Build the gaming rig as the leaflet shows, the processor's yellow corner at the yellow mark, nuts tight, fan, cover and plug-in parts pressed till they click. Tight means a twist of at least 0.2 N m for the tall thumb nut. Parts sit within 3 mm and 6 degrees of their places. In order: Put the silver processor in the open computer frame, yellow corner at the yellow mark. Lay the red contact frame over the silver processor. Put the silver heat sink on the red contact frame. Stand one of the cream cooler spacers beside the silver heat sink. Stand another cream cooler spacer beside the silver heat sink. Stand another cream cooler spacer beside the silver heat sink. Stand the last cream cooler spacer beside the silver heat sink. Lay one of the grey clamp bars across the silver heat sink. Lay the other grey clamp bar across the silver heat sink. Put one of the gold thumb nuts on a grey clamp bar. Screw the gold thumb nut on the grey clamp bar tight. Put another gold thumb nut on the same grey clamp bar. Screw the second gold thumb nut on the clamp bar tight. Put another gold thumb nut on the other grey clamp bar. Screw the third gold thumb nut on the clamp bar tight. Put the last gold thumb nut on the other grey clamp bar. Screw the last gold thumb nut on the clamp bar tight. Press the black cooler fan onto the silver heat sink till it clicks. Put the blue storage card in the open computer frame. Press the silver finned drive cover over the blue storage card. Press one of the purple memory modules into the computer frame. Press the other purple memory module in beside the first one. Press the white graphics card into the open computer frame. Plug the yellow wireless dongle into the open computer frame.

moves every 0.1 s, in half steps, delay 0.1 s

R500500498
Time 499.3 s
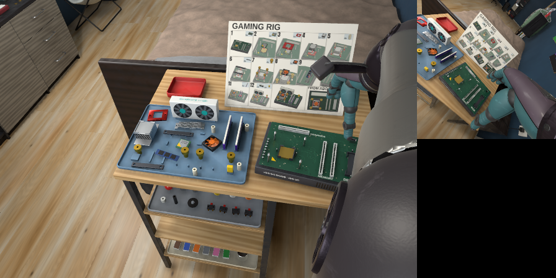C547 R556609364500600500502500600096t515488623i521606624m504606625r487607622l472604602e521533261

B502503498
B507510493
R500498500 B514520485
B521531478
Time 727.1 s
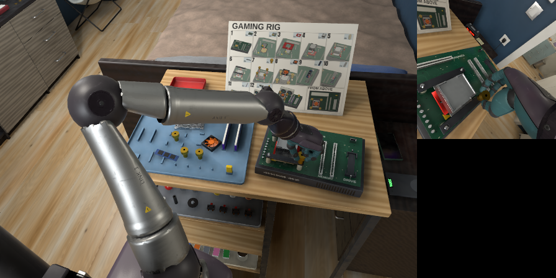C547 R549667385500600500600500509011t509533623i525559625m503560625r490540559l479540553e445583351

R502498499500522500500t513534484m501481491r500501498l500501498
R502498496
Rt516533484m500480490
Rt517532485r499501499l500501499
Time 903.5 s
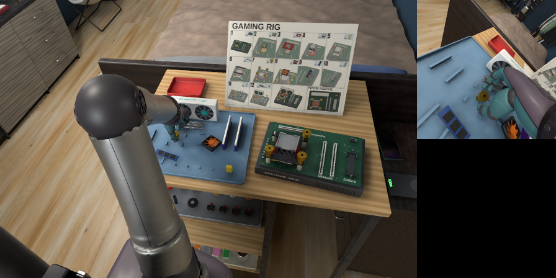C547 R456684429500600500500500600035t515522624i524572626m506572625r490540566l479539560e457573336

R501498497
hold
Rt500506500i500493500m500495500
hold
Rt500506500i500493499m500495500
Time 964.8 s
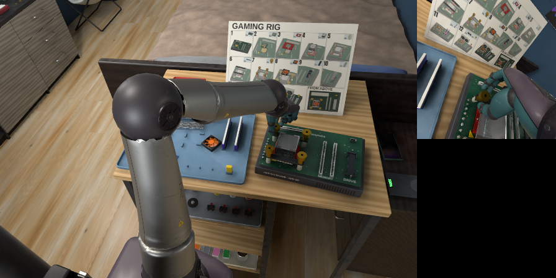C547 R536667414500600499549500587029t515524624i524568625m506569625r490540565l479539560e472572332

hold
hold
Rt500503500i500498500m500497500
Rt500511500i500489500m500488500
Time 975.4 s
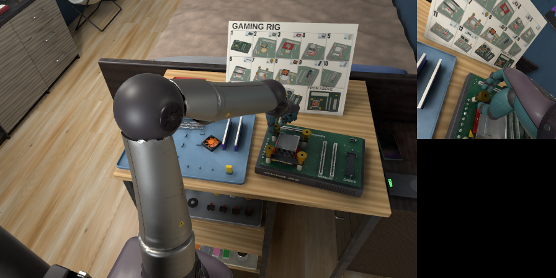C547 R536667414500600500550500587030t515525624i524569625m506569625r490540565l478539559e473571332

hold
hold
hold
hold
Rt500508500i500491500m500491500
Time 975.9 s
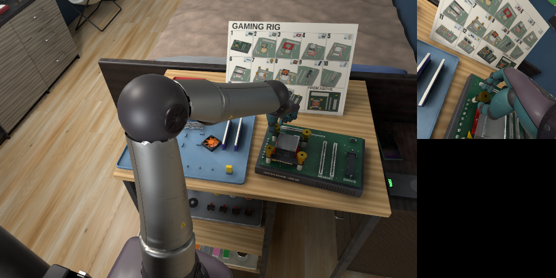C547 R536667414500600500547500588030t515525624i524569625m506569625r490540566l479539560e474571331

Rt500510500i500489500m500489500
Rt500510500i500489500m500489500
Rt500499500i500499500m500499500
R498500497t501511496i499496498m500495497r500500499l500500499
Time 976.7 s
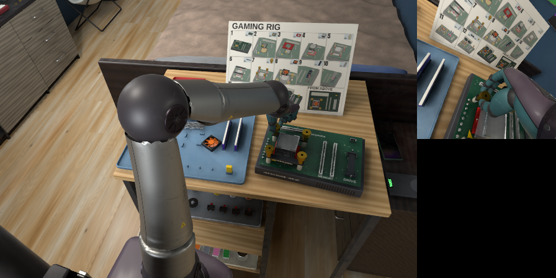C547 R536667414500600500547500588015t515532623i524560625m505562625r490540563l479539558e474571331

hold
R500498500500506500500r500500497l500500498
R499498498500524500500t505535483r500500497l500500498
R499498498500540500500
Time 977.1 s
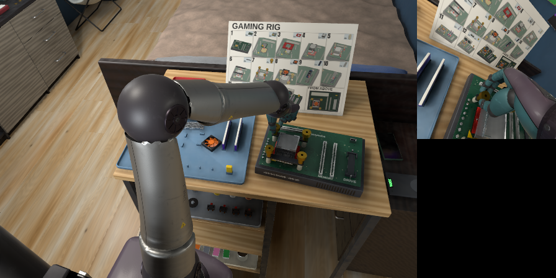C547 R536667414500600500547500588014t515532624i525559625m506562625r490540560l479539555e474571331

R500500500500552500500r500501498l500501498
R500500500500556500500
R502500499500558500500
R502498499500558500500t511535483m499479489r499501499l500501499e417532560
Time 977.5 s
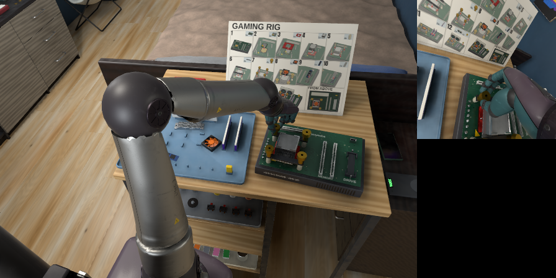C547 R536667414499600500568500573013t511532623i525558625m506563625r491541558l479540552e466572335

R503498498500558500500
R503498498499552498500
R502498496499536498500t517534484i495487494r500501499l500501499
hold
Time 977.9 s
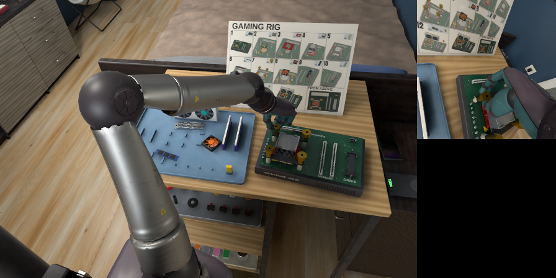C547 R535667414500600501588500548012t506533623i525556624m510564625r490542557l478541552e453578345

Rt521533485i496489495m494477489r500501499
Rt522533484i497489495
hold
Rt507532484i497487495m500474487r500501500
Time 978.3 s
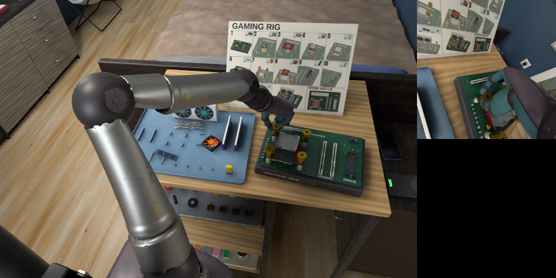C547 R535667415501600501591499541009t519536623i523554624m505565626r490543556l478542551e449580347

R500500488t495519490i497485494m502480491
R496500490499500503500t493515493
Rt492514493m497483492
Rt492511495i497487495m495485493
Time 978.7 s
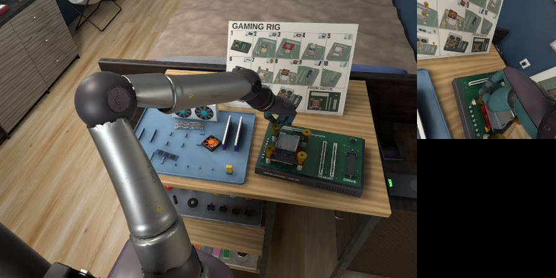C547 R537667415501600501591499541000t528551617i524555624m510558625r490543556l478542551e450580347

Rt491507498i497489496m496487495
Rt491503499i498489496m499488495
Rt490501501i499490497m499489496
Rt490498501i499491497m499490496
Rt490497502i499492497m499491496
Rt492495502i499492497m499492496
Rt492492503i499496498m499495497r500499501l500499501
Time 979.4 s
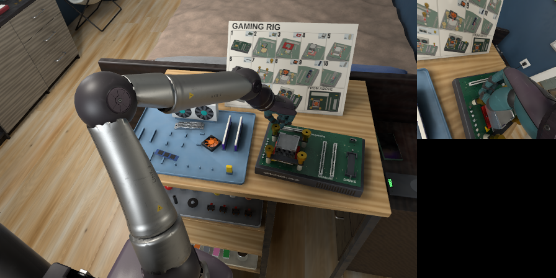C547 R537666415501600501591499541000t527550618i524557626m507559626r490543556l478542551e450580347

Rt490483505i500504499m500502499r500498503l501497503
Rt489476506i501510500m500508500r500496507l501498507
R497504490t489474506i500511500m500509499r500499506l501499507
Rt486472506r500500504l500500505
Rt485472505m500503500r500500502
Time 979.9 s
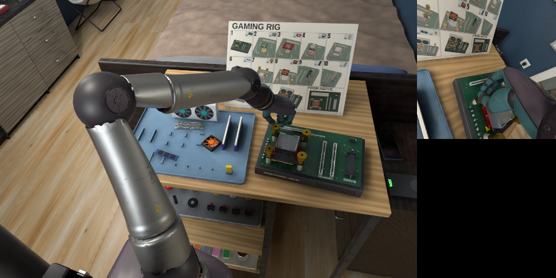C547 R536666415501600501591499541008t526543620i524565625m506566625r490540562l479539557e450580347

Rt485479501r500500502l500500501
Rt498498500r500500502
Rt503507500r500500502
Rt505509500
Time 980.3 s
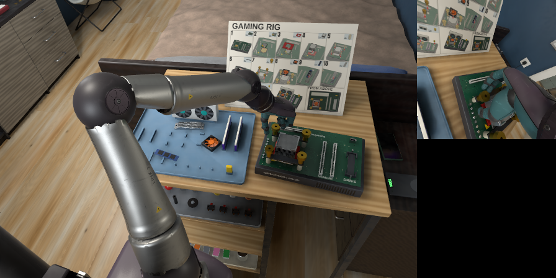C547 R536667414500600500591500541039t510515624i524569625m506569625r490540565l478539559e450580347

Rt503506500
hold
hold
hold
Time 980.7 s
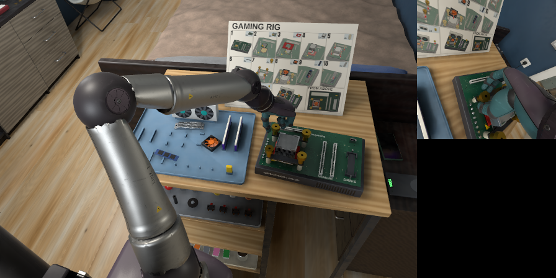C547 R536667414500600500591500541029t515525625i524569625m506569625r490540566l479539559e450580347

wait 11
R501498497500496500500
R501500497500476500500
R502500496500452500500
R503500493500434500500
R503498493500426500500
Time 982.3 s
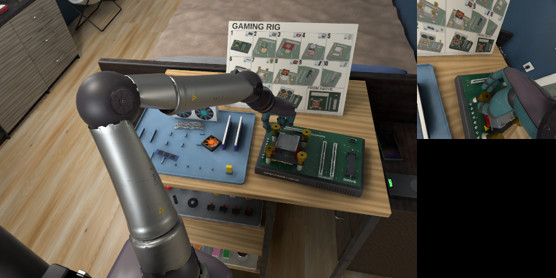C547 R536667414500600500586500551029t515525625i524569625m506569625r490540566l479539559e454577344

R501496495502424499500
R501494497502428499500
R502494499502448499500
hold
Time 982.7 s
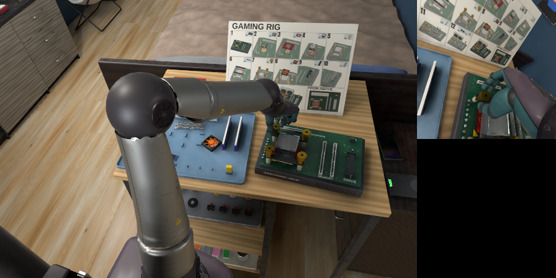C547 R536667413500600499557501582029t515525625i524569625m506569625r490540566l479539559e471572333

R499498498
hold
hold
hold
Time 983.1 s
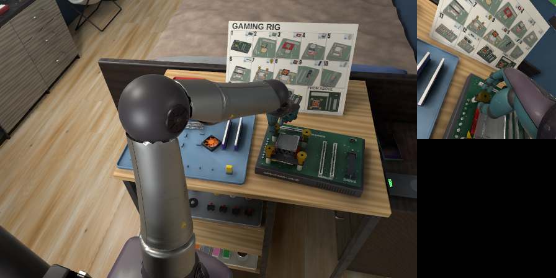C547 R536667414500600500547500588029t515525625i524569625m506569625r490540566l479539559e474571331

hold
Rt500506500i500495500m500494500
Rt500512500i500489500m500488500
Rt500509500i500491500m500491500
Rt501510497i499497499m500497498r500500499
Rt503525490i498492496m499491494r500500497l500500498
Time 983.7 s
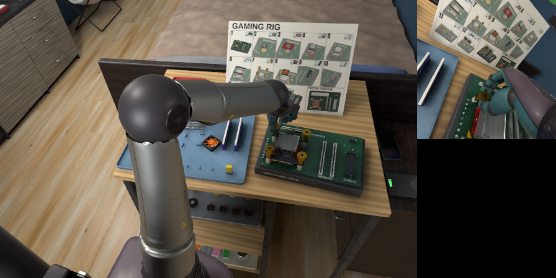C547 R536667414500600500547500588018t515529626i524562626m507562626r490540566l479539559e474571331

Rt505537481i497485493m499485491l501500497
Rt505537481i497483493m499483491r500500497
Rt505538480i497481492m499481491r500500497l501501498
R500496500503504501500t505538481r500500497l501500498
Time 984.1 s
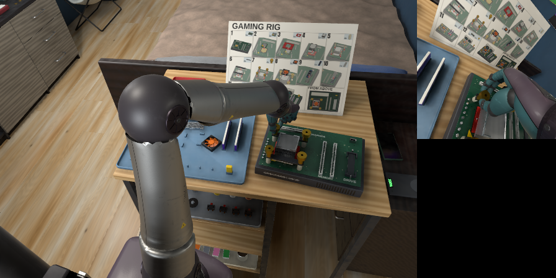C547 R536667413500600499547501588015t515533624i524562625m506562624r490540563l479539557e474571331

R500496500503520501500r500500497l500500498
R500498500500538500500r500500497l500500498
R498498501500552500500
R499498503500558500500r500501498l500501498
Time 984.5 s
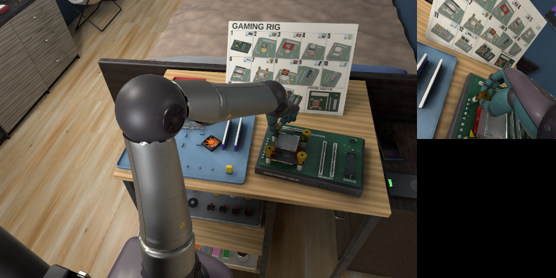C547 R536667413499600500554500584014t513533624i524562624m505562624r490540559l479540554e472571331

R501498502500560500500e419522552
R503498501500562500500t512538480i497483493r499501498l500501498
R503498501499562498500
R502496499499558498500
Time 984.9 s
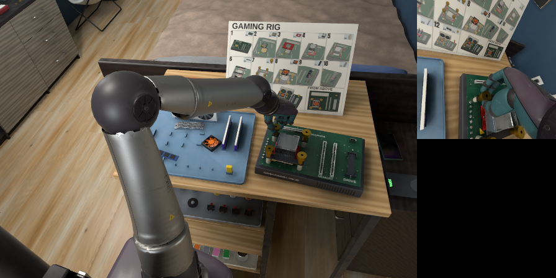C547 R535667414499600500579501561013t507533623i524560624m505563625r490541557l479541552e461574339

R502496499500542500500t517538481m500480490r500502499l500501499
hold
Rt520538481m500479489
R501496502500502500500t520537481i495484493m501483491
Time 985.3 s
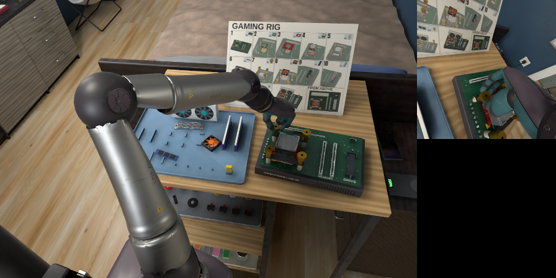C547 R536667414500600500592500539010t506535623i525559624m504561624r490542556l478542551e450580347

hold
Rt520536481i495482492m503486493
hold
hold
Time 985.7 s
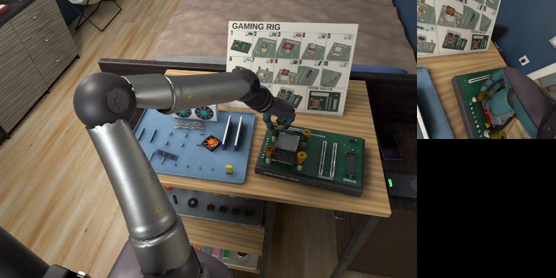C547 R536667413500600500593500538011t506534623i523561624m503559624r490543556l478542551e450580347

Rt521537480
hold
hold
hold
Rt522537480i497479492m502487494
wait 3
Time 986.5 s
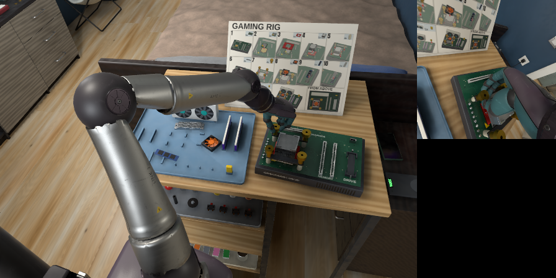C547 R536667413500600500593500538012t509534623i523563625m506559624r490543556l478542551e450580347

Rt511520493i499488496m499494497
Rt497500500i501500500m499502501
Rt497498500i501502500m499505501
Rt499497500i501504500m500507501
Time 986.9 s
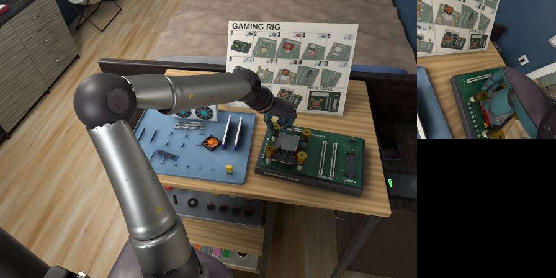C547 R536667413500600500593500537015t509532624i522564626m505558624r490543556l478542551e450580347

Rt503492499i501507499m501509500r500499502l500499501
Rt507493500i501505500m501509500r500497503l501497503
R499500498t507495500i501501500m501507500r500498506l500499504
Rt504499501m501502501r500499504l500499503
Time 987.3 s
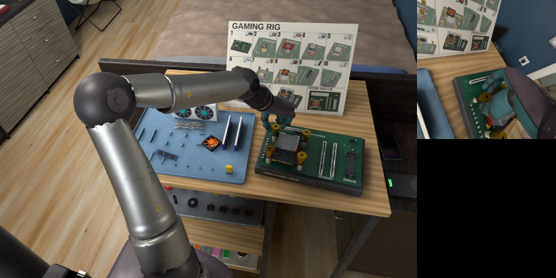C547 R536667414500600500593500538031t512524624i523570625m506569625r490541558l478540553e450580348

R500500496500486500500m500499500r500500503l501499506
R501500495500462500500t500502500m500498500r500500502
R503500493500438500500r500500502
R505498492501426502500r500500502
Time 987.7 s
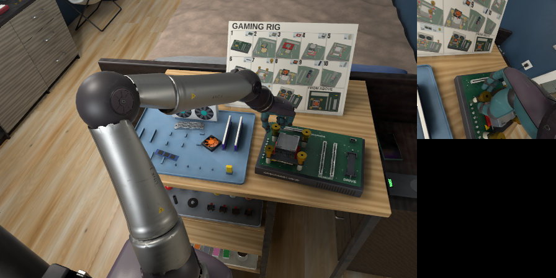C547 R535667414500600499588500548030t515524624i523569625m506570625r490540563l479539559e452578345

R502496496503420501500r500500502
R501496497502420499500r500500502
R501494497502434499500r500500502
R501494497502458499500
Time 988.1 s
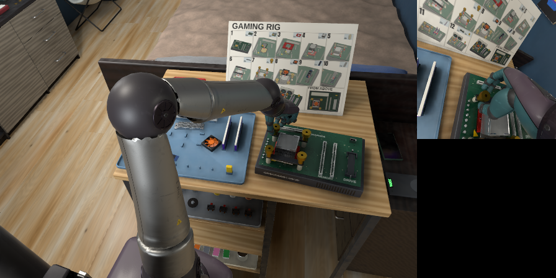C547 R536667413500600499558501582029t515525624i523569625m506569625r490540565l479539559e470572333

hold
hold
hold
hold
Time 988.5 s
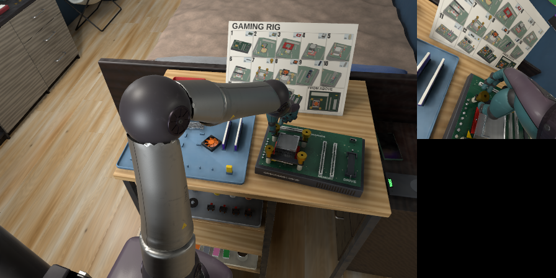C547 R536667413500600500547500589029t515525624i523569625m506569625r490540566l479539559e475571330

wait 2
Rt500510500i500489500m500489500
hold
Rt500510500i500492500m500490500
Rt501509497i499497498m500498498r500500499
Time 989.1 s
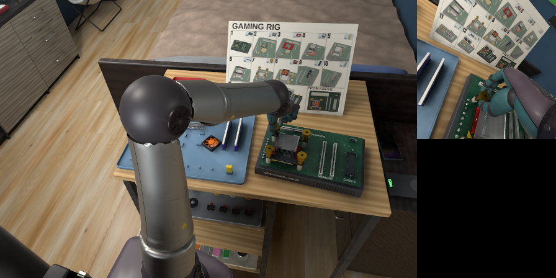C547 R536667414500600500547500588018t514529625i524562626m506563626r490540566l479539559e475571330

R498500497t503524490i498491495m499491494r500500497l500500498
Rt505537481i497483492m499484490
Rr500500497l501500497
Rt505537481i497480492m499481491r500500497
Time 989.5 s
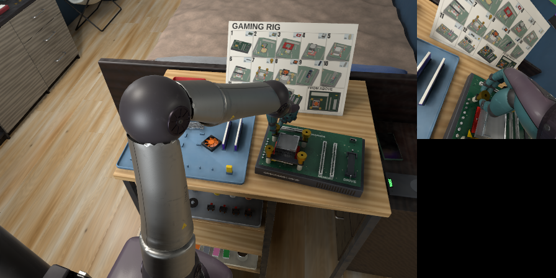C547 R536667413500600500547500588015t515533623i524562625m506562624r490540563l479539558e475571330

R500496500502510499500t505536482r500500497l501501497
R498498501500526500500r500500497
R499498503500542500500m501483492r500500497l500500498
R498498504500550500500l500500498
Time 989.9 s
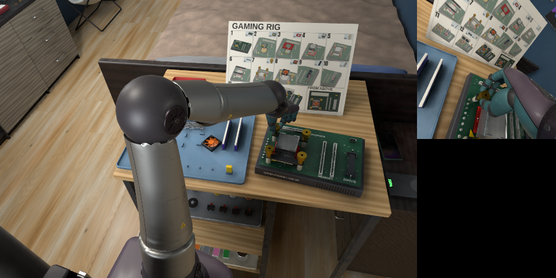C547 R536667413500600500553500585012t513533623i525560624m503561624r490540560l479540554e474571331

R499498503500554500500t508536481r500501498l500500498
R499498503500556500500e427520549
R501498502500556500500t512536481i495484493m502481490r499501498l500501499
R501498502502556499500
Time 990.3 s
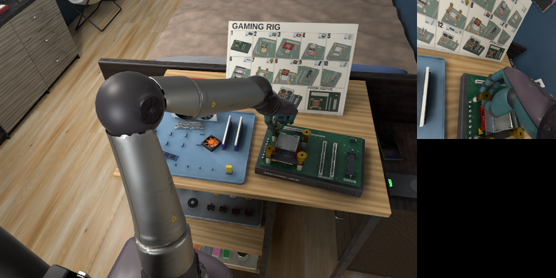C547 R535667414499600500576501565012t507534623i525558624m503563625r491541558l479540552e465573336

R503498501502546499500t516536482r499501499l500501499
R502498499500530500500
R500498500t519537481r500502499l500501499
hold
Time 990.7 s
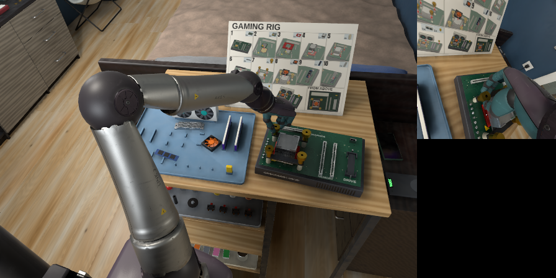C547 R536667414500600500589500545013t505534622i523559624m507563625r490541557l478541551e454577344

Rt521537481
hold
Rt522537480
hold
Rt523538480i498483493
hold
Rt524538479m497479489
hold
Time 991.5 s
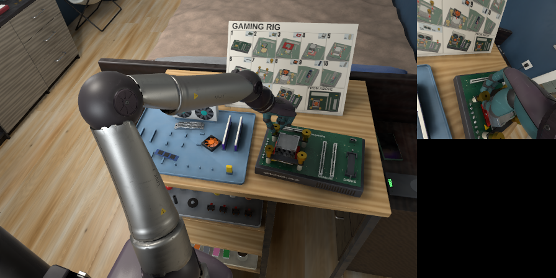C547 R536667414500600500590500544013t507533623i524559624m507563625r490543556l478541551e454577344

Ri496482492m500481490
Ri495478490m505493497
hold
hold
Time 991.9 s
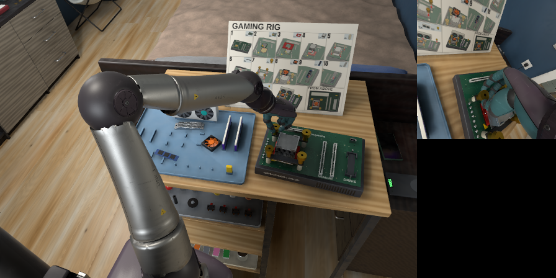C547 R536667413500600500590500544012t511534623i521564625m503556622r490543556l478541551e454577344

Rt514529488i501480493m501493497
R494496513t504510497i503492498m499498499
Rt498499500i502501500m498501500
Rt498497500i501504500m498503500
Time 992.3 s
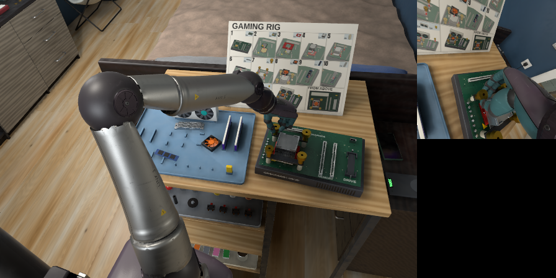C547 R536667412500600500590501544013t512533623i520564625m505556623r490543556l478541551e454577344

Rt500496500i500505500m499505500
Rt504492500i502508500m500510501r500500503l500499504
Rt506492500i502503500m501511501r500499504l500499503
Rt505495501i502500500m503510502r500498507l501498506
